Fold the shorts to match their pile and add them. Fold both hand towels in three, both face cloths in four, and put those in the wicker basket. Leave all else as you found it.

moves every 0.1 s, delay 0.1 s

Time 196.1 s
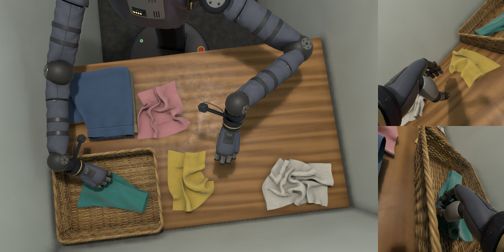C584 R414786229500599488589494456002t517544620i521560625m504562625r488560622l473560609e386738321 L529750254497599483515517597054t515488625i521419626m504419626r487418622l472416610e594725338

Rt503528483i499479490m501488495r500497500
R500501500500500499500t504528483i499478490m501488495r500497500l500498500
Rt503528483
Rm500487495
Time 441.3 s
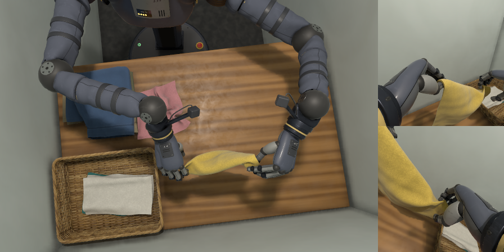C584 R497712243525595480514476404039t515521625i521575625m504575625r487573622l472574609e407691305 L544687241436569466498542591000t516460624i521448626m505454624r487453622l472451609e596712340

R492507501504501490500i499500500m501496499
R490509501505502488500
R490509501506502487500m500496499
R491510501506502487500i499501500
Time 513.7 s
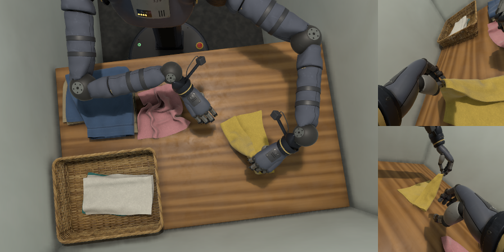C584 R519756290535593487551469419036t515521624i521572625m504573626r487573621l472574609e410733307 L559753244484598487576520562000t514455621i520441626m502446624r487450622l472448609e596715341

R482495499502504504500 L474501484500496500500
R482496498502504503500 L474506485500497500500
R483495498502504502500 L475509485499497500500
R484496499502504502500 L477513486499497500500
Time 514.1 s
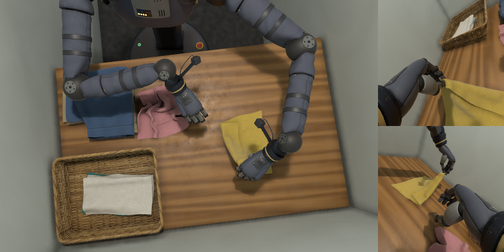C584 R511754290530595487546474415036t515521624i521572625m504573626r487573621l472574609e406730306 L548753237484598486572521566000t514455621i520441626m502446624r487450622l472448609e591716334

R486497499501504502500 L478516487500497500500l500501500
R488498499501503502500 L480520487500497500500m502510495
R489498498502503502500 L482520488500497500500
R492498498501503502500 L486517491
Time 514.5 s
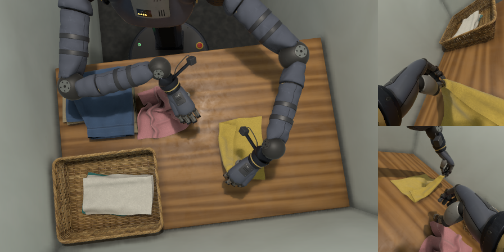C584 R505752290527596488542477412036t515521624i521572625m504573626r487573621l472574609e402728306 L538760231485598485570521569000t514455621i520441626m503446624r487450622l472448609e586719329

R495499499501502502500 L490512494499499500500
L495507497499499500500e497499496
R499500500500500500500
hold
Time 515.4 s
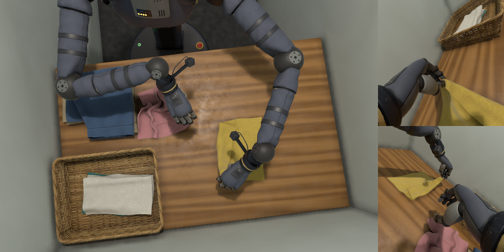C584 R502752289524596489540479411036t515521624i521572625m504573626r487573621l472574609e401728306 L534766228485598485568521570000t515455621i520441626m503446624r487450622l472449609e583720326

L493506498501500499500
L489510497501501499500
L488512496501501499500
L486514496501501499500
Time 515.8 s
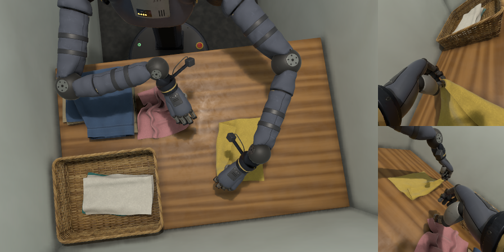C584 R502752289524596489540479411036t515521624i521572625m504573626r487573621l472574609e401728306 L531769227486598486569520570000t515455621i520441626m503446624r487450622l472449609e581721324

L487515496501501499500
L487515497501502499500
L488515497
L488516498501502498500
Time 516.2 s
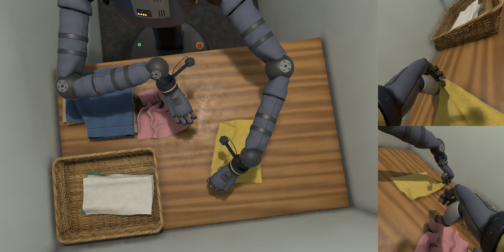C584 R502752289524596489540479411036t515521624i521572625m504573626r487573621l472574609e401728306 L525775226487598488571518569000t515455621i520441626m503446624r487450622l472449609e577724321

L489517498502502497500
L490517498502503497500
L491516498502503498500
L493513499502502498500
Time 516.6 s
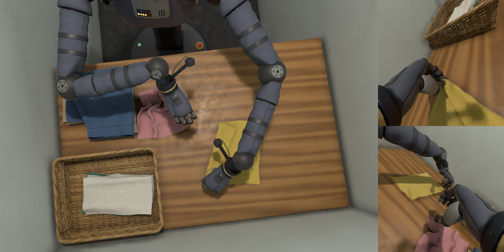C584 R502752289524596489540479411036t515521624i521572625m504573626r487573621l472574609e401728306 L521783225490599491574513566000t515455621i520441626m503446624r487450622l472449609e571727317

L495510500502501498500
L497506501
hold
hold
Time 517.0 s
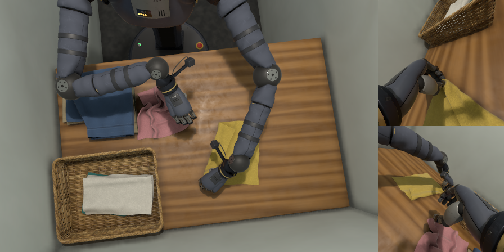C584 R502752289524596489540479411036t515521624i521572625m504573626r487573621l472574609e401728306 L519787225492599493575510566000t515455621i520441626m503446624r487450622l472449609e568728316

hold
L499499499499501501500t505470483i499525489m502509496r500499500l500498500
L497499498498502502500t503485493i500515494m501503499r500496500l500495500
L496500498497502503500t501509502i500498499m501491501r500489500l500485500
L496500498497502503500t500511503i500499499m500494501r500492499l500492500
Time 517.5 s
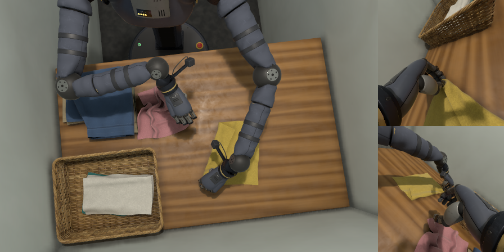C584 R502752289524596489540479411036t515521624i521572625m504573626r487573621l472574609e401728306 L518786224490599492575512564000t515456622i521441626m504446624r487449622l472447609e567729316

L496499499498502503500t499521503i499490500m500486501r500485500l501491500
L496500499498502503500t499515502i500495500m500496500r500495500
L496500498497502503500t500513500i500489500m500490500r500489500l500491500
L496500498497502503500t500502500i500498500m500499500r500498500l500495500
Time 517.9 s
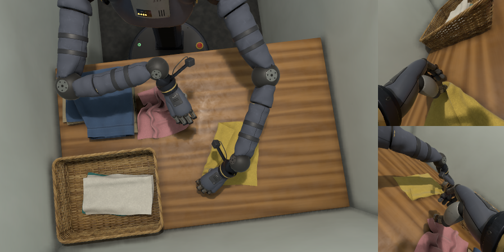C584 R502752289524596489540479411036t515521624i521572625m504573626r487573621l472574609e401728306 L517786224486598489577518562023t515472624i521435625m504434625r487435622l473435610e567731316

L497500498498502503500t500508500i500492500m500492500r500491500l500490500
L497500499498502504500t500507500
L496500499498502503500t500508500
L496500499498502503500
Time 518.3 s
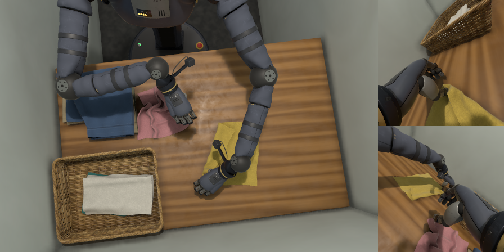C584 R502752289524596489540479411036t515521624i521572625m504573626r487573621l472574609e401728306 L515786223480597485577524558037t515479624i521428625m504428625r487427622l473425610e566733316

L496500500498502502500
L494501501t501502500
L491501502499501501500t502500500
L489501503499502502500
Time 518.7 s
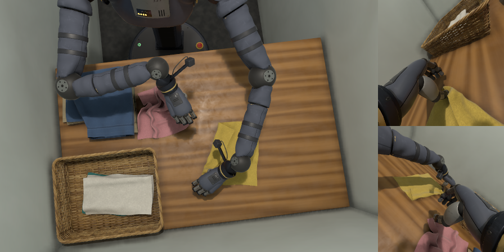C584 R502752289524596488540479411036t515521624i521572625m504573626r487573621l472574609e401728306 L513786222478596483578528556043t514484624i521426625m504426625r487425622l473424610e565735316

L489501503499503502500t502498500e498501499
L489501503499503502500
L489501503499502502500t502498500
L488501503499502502500t502498500
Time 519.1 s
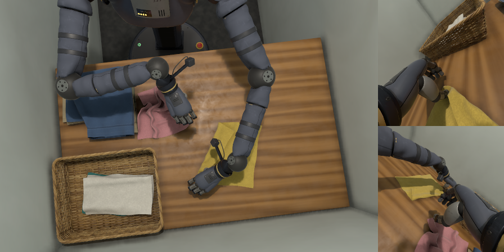C584 R502752289524596489540479411036t515521624i521572625m504573626r487573621l472574609e401728306 L509786223475595483579530553042t515483624i521426625m504426625r487425622l473424610e565735316

L488501503499502502500t502498500
L489501503499502502500
L491501503499502501500
L493501502499502501500t501499501
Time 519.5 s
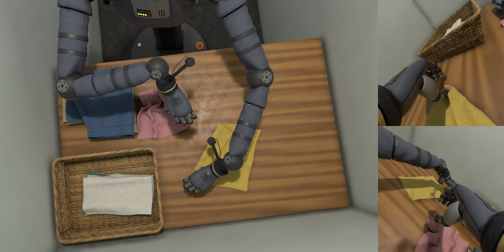C584 R502752289524596489540479411036t515521624i521572625m504573626r487573621l472574609e401728306 L504786225472594482580533550040t516481624i521426625m504426625r487425622l473424610e564737316

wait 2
R500500500
hold
Lt500495500i500504500m500504500r500505500l500502500
L501500498t499494500l500503500
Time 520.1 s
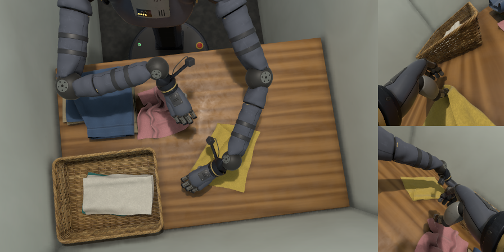C584 R502752289524596488540479411036t515521624i521572625m504573626r487573621l472574609e401728306 L502785225471594482581534548039t516480625i521426625m504426625r487425622l473424610e563737316

L504498496501500499500i500504500m500504500r500505500
L508494497501501499500i500504500m500504500r500504500l500504500
L510491500501501498500t500490497i500505499r500505500l500507500
L513489503501502497500t500499499i500502500r500502500l500502500
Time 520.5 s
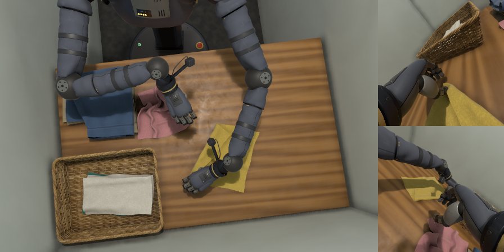C584 R502752289524596489540479411036t515521624i521572625m504573626r487573621l472574609e401728306 L504785224472594483581533548029t515474625i521431625m504431625r487431622l473427610e563736316

L514487507501505497500t501490497i500504499m500502499r500504500l500505500
L516485511502508496500t502483495i499509498m500504499
L518483514503509495500t500500501i500501500m500501500l500504500
L519482516502509495500t499509502i500497501m500499501r500497500l500498500e514484503
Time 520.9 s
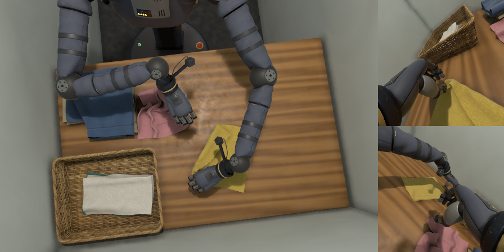C584 R502752289524596489540479411036t515521624i521572625m504573626r487573621l472574609e401728306 L510779227475596487586528543014t516464622i521436624m504434624r487435622l472433610e566732316

L519482518502508496500t499514504
L519482518502508496500
L518484518502507496500
L514486515502505497500t500501500
